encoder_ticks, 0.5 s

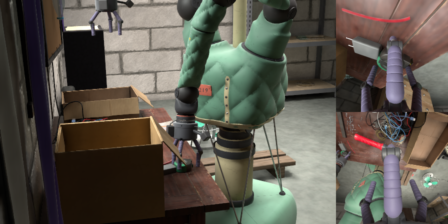R joints 31 -10 6 128 -23 49 -17, 289 -402 417, 0 0 -100, 0 -100 0, 102. L joints -14 58 37 90 -114 28 52, 423 13 17, 21 6 -98, -94 -25 -22, 85. Torso joints 99. Camera 1621 764 639, -79 -54 -29, -55 83 -2
2401,1929,2112,3499,1788,2606,1852,102,1889,2702,2474,3072,754,2369,2635,85,99

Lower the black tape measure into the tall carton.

2401,1929,2112,3499,1788,2606,1852,102,1888,2705,2471,3071,759,2368,2630,51,99
